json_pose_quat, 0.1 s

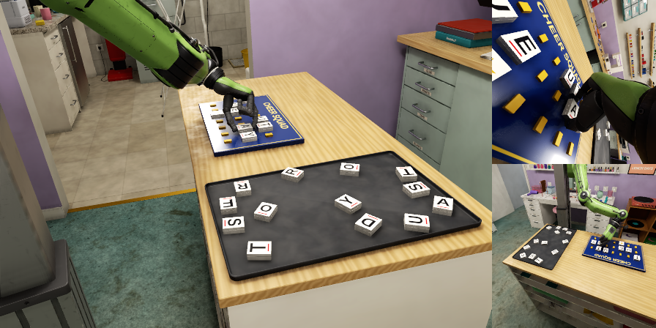R 298 -594 915, -51 11 -85, -21 -98 0, 23, tips 14 21 124, 15 72 125, 7 45 63, -10 43 56. Base. Camera -636 -217 1344, 81 -33 -48, -41 -91 -7
{"arm": {"position": [0.298, -0.594, 0.915], "rotation": [0.027, -0.957, 0.103, 0.270], "gripper": 0.023, "thumb": [0.014, 0.021, 0.124], "index": [0.015, 0.072, 0.125], "middle": [0.007, 0.045, 0.063], "ring": [-0.010, 0.043, 0.056]}, "base": [0.000, 0.000, 0.000]}

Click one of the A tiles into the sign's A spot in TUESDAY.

{"arm": {"position": [0.298, -0.594, 0.913], "rotation": [0.028, -0.957, 0.103, 0.270], "gripper": 0.026, "thumb": [0.015, 0.018, 0.124], "index": [0.015, 0.074, 0.125], "middle": [0.007, 0.045, 0.064], "ring": [-0.010, 0.042, 0.056]}}
